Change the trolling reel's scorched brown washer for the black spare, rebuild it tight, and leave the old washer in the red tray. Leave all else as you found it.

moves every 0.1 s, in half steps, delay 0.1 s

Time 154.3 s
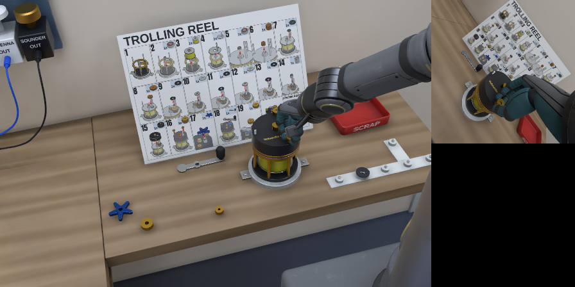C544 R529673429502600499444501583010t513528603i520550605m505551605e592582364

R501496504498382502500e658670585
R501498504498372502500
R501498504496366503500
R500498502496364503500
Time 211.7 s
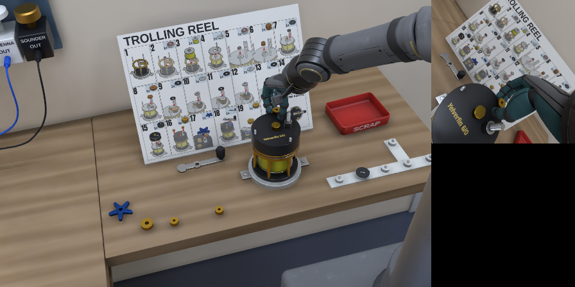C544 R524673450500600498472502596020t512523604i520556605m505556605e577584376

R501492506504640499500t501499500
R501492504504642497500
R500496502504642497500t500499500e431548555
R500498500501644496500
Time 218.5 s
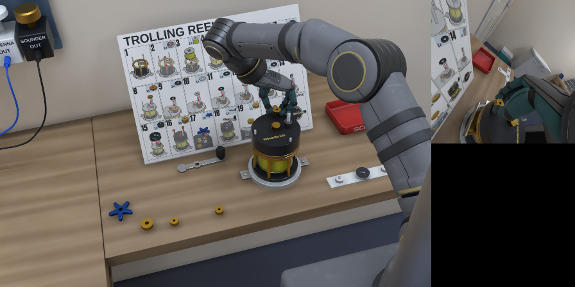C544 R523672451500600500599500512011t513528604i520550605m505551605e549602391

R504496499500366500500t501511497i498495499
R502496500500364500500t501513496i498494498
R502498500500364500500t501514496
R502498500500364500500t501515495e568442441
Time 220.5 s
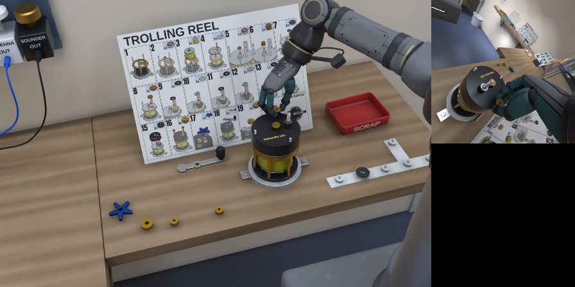C544 R524672451500600501423501436010t514528604i520551605m505551604e583629403

R500498498498470500500t499508498i499495499m500497499
R500498500498540498500t500502500i500499500m500499500e545500491
R502498500500596498500t501500500i500501500m500501500
R502498500500628500500t501499500i500502500m500502500
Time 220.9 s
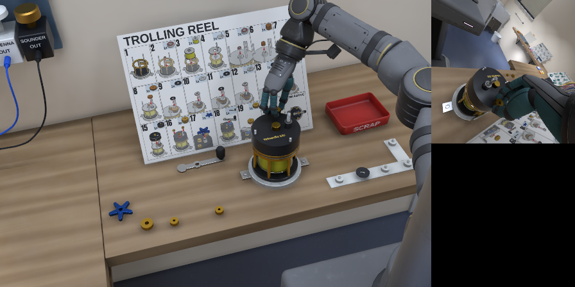C544 R524672451501600501420501440013t514526605i521551605m505551605e584629403

R502498500500640502500t500498500i500502500m500502500e632456440
R502498500498644502500i500502500m500502500
R500498500499644504500t500498500i500502500
R500500498499644504500
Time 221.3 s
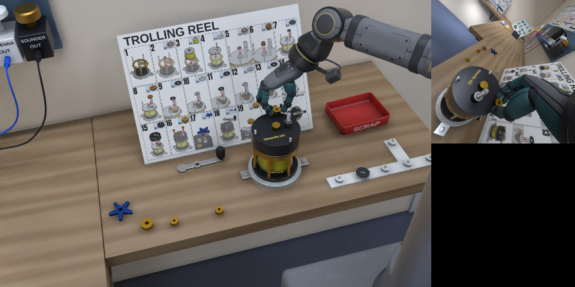C544 R524672451502600500402502517017t514525604i521554605m505554605e602618392

R499504496500642502500m500501500e444324422
R501506496500638502500t500499500i500501500m500502500
R502502498500634502500t499499500
R502494502502634502500m501502500
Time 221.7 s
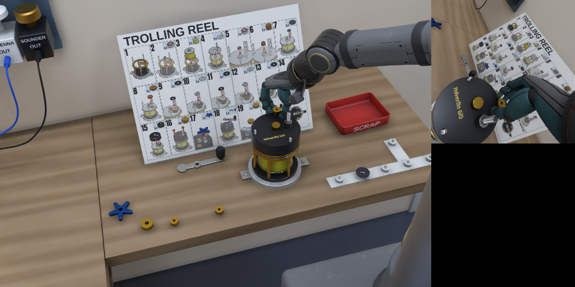C544 R523673450501600498444502583019t514524604i521554605m505556605e587589380

R505492507504636501500t499499500i499502501e358444455
R503492510506640501500i499503501e395486489
R501490508506642499500t500499500e423516524
R501492506504644499500
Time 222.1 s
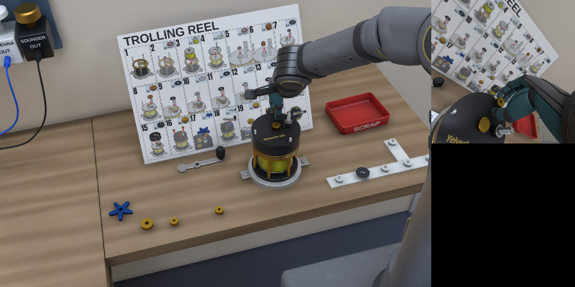C544 R524672450499600499519501598022t513523604i520556606m506557605e567583376

R500496502502644498500
R500498502502646498500
R500498500499646496500t500502500i500497500m500498500
R500498498499644496500t500505500i500494500m500496500e433594563
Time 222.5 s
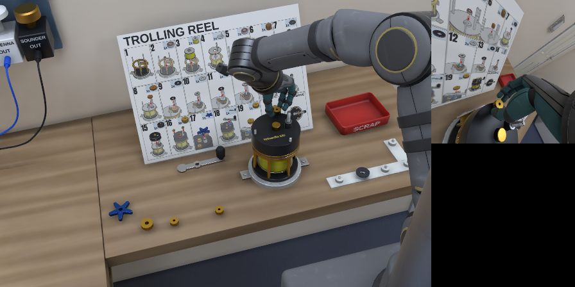C544 R524672451499600500586501551022t513523604i520556606m506556605e555593386

R500500498500638498500m500496500
R501500496500600498500t500505500i500494500m500495500
R502500498500556498500t500499500m500495500
Rt500501499i500498499m500499500
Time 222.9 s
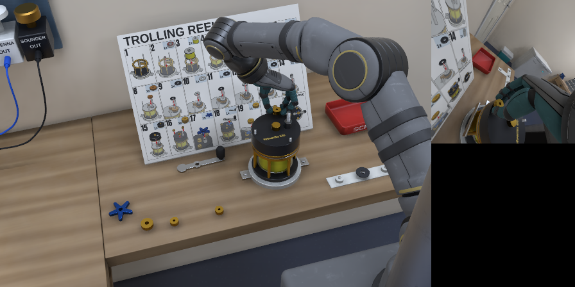C544 R524672451500600500600500493014t512525605i520551606m506552605e548605392

Rt501507498i500497498m500499499
Rt502514496i499495498m499497498
Rt502517495i499493497m499495497
R502498500500480500500
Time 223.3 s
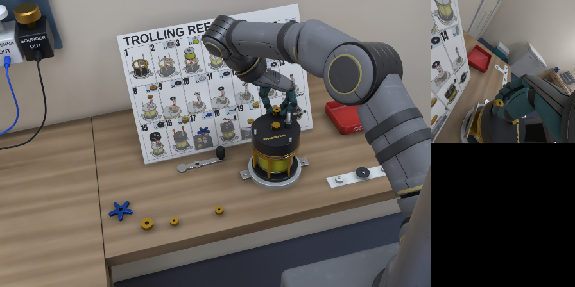C544 R523672451500600500599500488011t513527604i520550605m505551605e547607393

R502498500500438500500i498492498m500495498
R502498500500398500500t501514495
R504496499500374500500e559412449
R502496500500366500500i499492497
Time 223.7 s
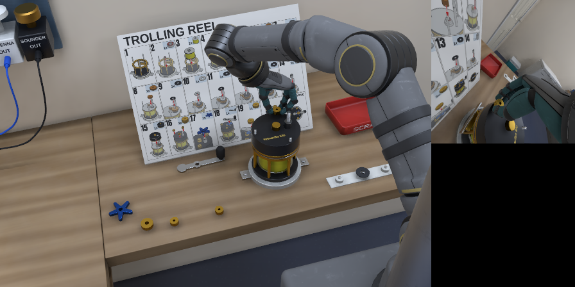C544 R523672451500600500594500534011t513527604i520550606m505551604e552597388

R504496499500364500500
R502496500500362500500
R502496500500364500500
R502496500500364500500e568460451
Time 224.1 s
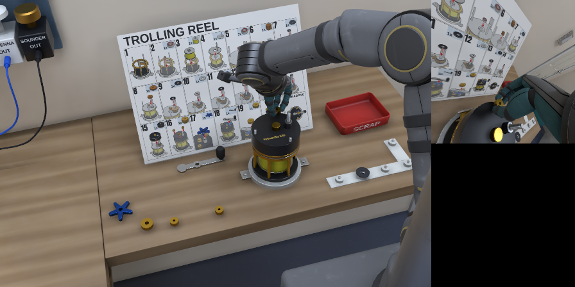C544 R523672451500600500550500586011t513527604i520549605m505551604e560587380

R502496500500368500500
R504496499498372502500
R502498500500382502500
R502498502500390502500e634558543
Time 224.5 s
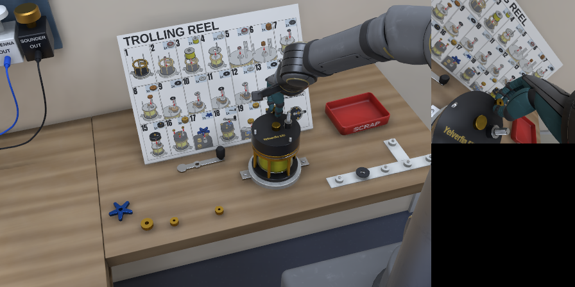C544 R524672450501600499469502595010t513528604i521550605m505552605e575583375

R501496504502396502500
R503494504501394504500
R503494506501384504500
R503494506499374504500
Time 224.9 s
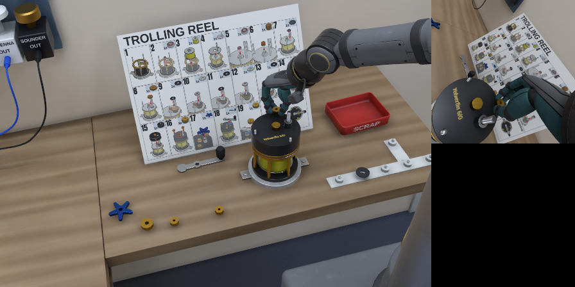C544 R524672450502600500419501559010t512528604i521550605m505552605e599601385

R503496504499368504500
R500498502498364502500e466628572
R500500502498364502500
R500502502498364500500
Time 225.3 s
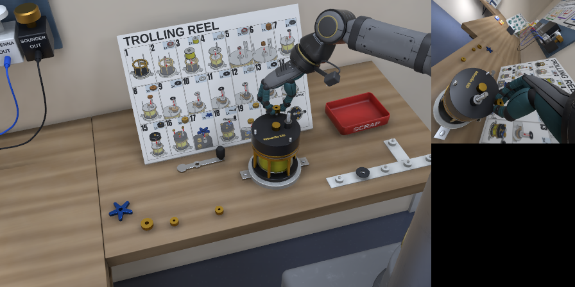C544 R524671451501600501401501485010t512528604i521550605m505552605e598624397

R500502500498364500500
R500500500498384500500t502512496i498491497m500493497
R500498498498426500500
R500496498498468498500
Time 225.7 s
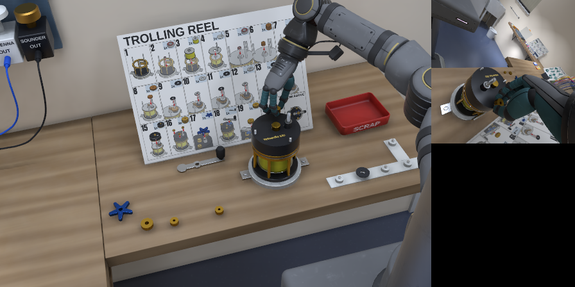C544 R524671451499600501430500429010t512528604i521550605m505552605e582629403

hold
hold
hold
hold
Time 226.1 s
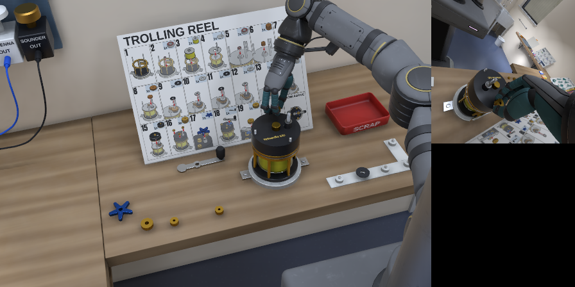C544 R524671451500600500435500424010t512528604i521549605m506552605e576629404

R502486500
R502472500
R500456500
R500448498500502500500
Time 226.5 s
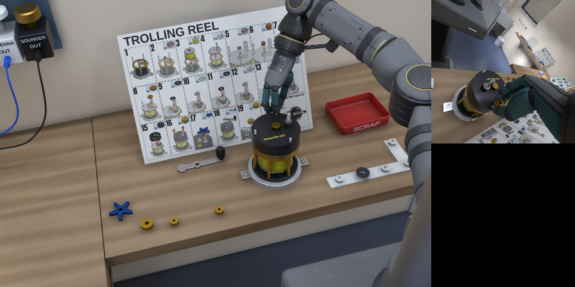C544 R524667451500600500435500424010t512528604i521549605m506552605e575627404

R493450491500506500500e502482498
R479458479500516500500t503513496e523486494
R455472456500532500500
R431486433500550500500
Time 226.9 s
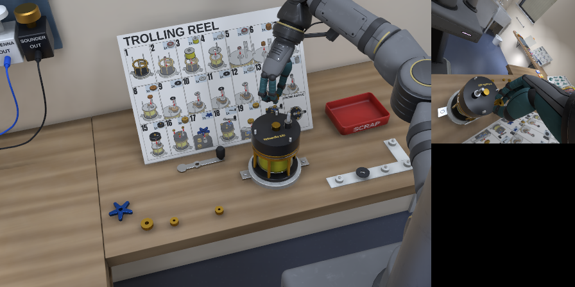C544 R520660448500600500429500429010t513528604i521549605m506551605e578624403

R414494414500562500500
R407500405500566502500
R407508405498568502500e550460472
R409520408499568504500e532456473
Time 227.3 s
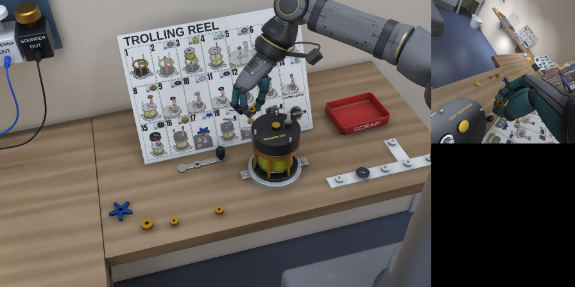C544 R505660433501600501409502459010t513527604i521549605m506551604e589618399

R419542419499570504500e516450473
R428568428500570502500e496440474
R436590437500570502500e468426475
R442602440500566502500
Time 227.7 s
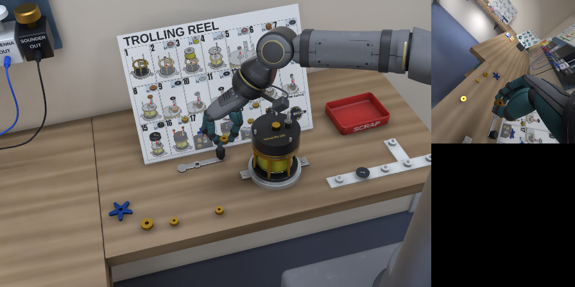C544 R492670421502600500400502499010t513527604i521549605m506551604e589608395

R450596449500560502500
R459586456500552502500
R466574463500546502500
R473562470500536502500
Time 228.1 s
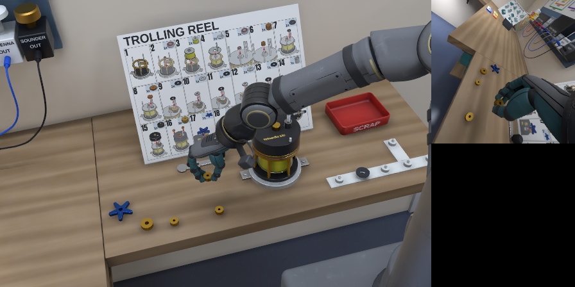C544 R484686412502600499405502531010t513527604i521549605m506551604e570593387

R478546477500530502500
R481530485502524502500
R482522489502522502500
R482522491502522502500
